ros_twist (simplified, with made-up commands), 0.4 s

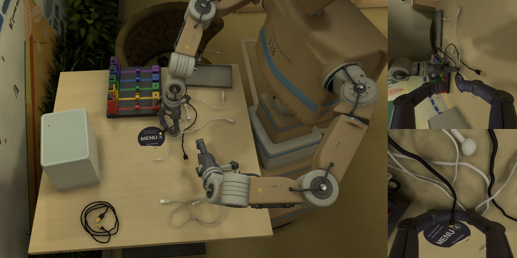R 503 -32 -1, 20 8 -98, -34 94 1, 1, tips 0 -9 130, 0 9 131. L 452 164 129, -6 -88 -47, 3 47 -88, 16, tips 0 17 130, 0 -16 130. Base. Camera 685 730 1124, -20 -53 -82, -94 34 1

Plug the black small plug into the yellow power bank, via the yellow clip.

right_twist: {linear: {x: 0.000, y: 0.000, z: 0.000}, angular: {x: 0.00, y: 0.00, z: 0.00}}
right_gripper: {position: 0.000}
right_thumb: {thumb_x: 0.000, thumb_y: 0.006, thumb_z: -0.006}
right_index: {index_x: 0.000, index_y: -0.014, index_z: -0.008}
left_twist: {linear: {x: 0.000, y: 0.000, z: 0.000}, angular: {x: 0.00, y: 0.00, z: 0.00}}
left_gripper: {position: 0.016}
left_thumb: {thumb_x: 0.000, thumb_y: 0.000, thumb_z: 0.000}
left_index: {index_x: 0.000, index_y: 0.000, index_z: 0.000}
cmd_vel: {linear: {x: 0.000, y: 0.000}, angular: {z: 0.000}}
